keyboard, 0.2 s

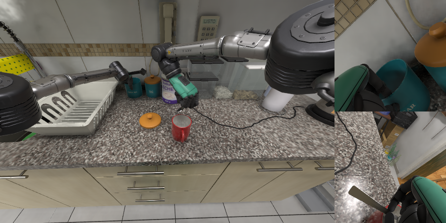R 78 278 367, 0 100 1, 79 0 -62, 0, tips 18 36 106, 19 53 108, 7 45 63, -10 43 56, -22 42 51. L -224 324 637, -6 95 29, 20 30 -93, 0, tips 17 -38 124, 17 -51 126, 6 -45 63, -10 -43 56, -22 -42 51. Camera 1306, 0 63 77, 100 0 0

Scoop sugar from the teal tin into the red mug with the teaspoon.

R> a4 f1 s13 e11
